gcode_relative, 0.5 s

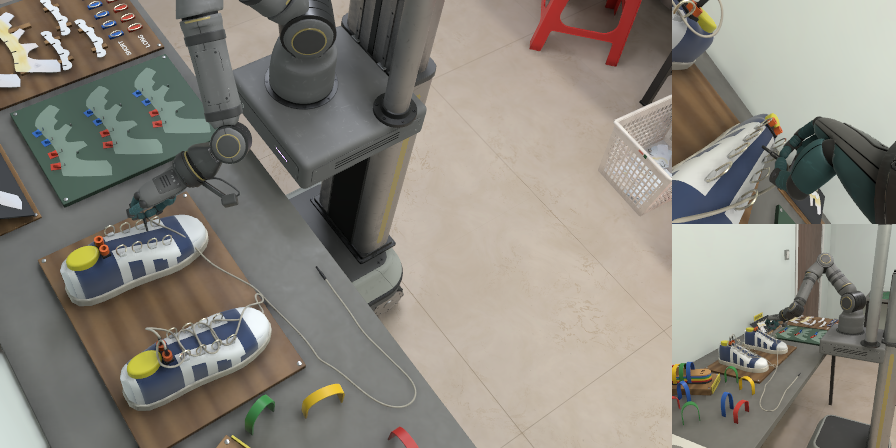R 479 127 933, 36 -21 -91, 93 -2 37, 0, tips 15 32 90, 16 46 91, 5 38 53. Base. Camera 723 892 2103, -38 -41 -83, -82 57 9

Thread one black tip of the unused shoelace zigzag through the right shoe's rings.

G91 G1 X1.1 Y0.0 Z-10.4 A0.1 B-0.2 C0.5 S0.0
M100 (thumb) -0.8 0.2 1.1
M100 (index) -0.1 -1.2 -0.8
